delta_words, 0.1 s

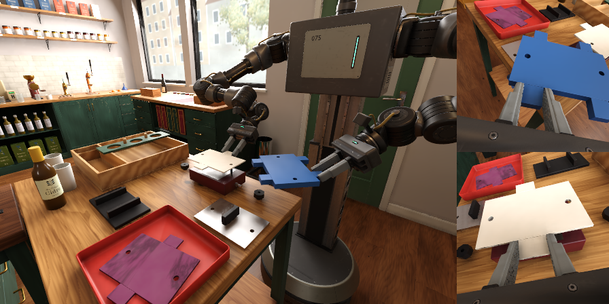R 0 290 705, -54 54 -64, -76 0 65, 39. L 230 255 470, -83 55 -7, -8 0 100, 27. Camera 382, -1 38 92, 100 2 0

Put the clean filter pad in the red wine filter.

R down 1 close 10 L right 0 tipaway 0 close 27
